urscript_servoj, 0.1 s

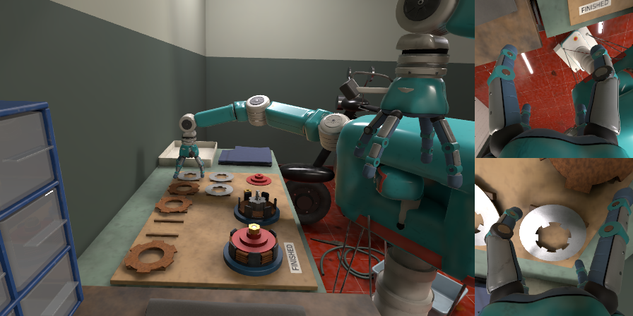R joints 62 93 -80 52 114 -75 28, 389 -738 797, 0 0 -100, 53 -85 0, 118, tips 0 -65 124, 94 0 110, 0 66 124, -94 0 110. L joints 122 52 -67 103 -54 103 -6, 352 104 1092, 0 0 -100, 0 -100 0, 126, tips 0 73 123, 73 0 123, 0 -73 123, -73 0 123. Torso joints 312. Base. Camera 766 330 1223, -47 -83 -31, -87 49 2
servoj([1.0815, 1.6176, -1.4009, 0.9023, 1.9857, -1.3138, 0.4925]) # right
rq_move(16) # right
set_thumb([0.000, -0.065, 0.124]) # right
set_index([0.094, 0.000, 0.110]) # right
set_middle([0.000, 0.066, 0.124]) # right
set_ring([-0.094, 0.000, 0.110]) # right
servoj([2.1252, 0.9089, -1.1645, 1.7923, -0.9355, 1.7901, -0.1014]) # left
rq_move(0) # left
set_thumb([0.000, 0.073, 0.123]) # left
set_index([0.073, 0.000, 0.123]) # left
set_middle([0.000, -0.073, 0.123]) # left
set_ring([-0.073, 0.000, 0.123]) # left
set_torso([0.312])
set_base([0.000, 0.000, 0.0000])

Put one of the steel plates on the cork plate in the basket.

servoj([1.0639, 1.6109, -1.4010, 0.9072, 1.9910, -1.2943, 0.4967]) # right
rq_move(20) # right
set_index([0.095, 0.000, 0.109]) # right
set_middle([0.000, 0.064, 0.124]) # right
set_ring([-0.095, 0.000, 0.109]) # right
set_base([0.000, 0.000, -0.0003])
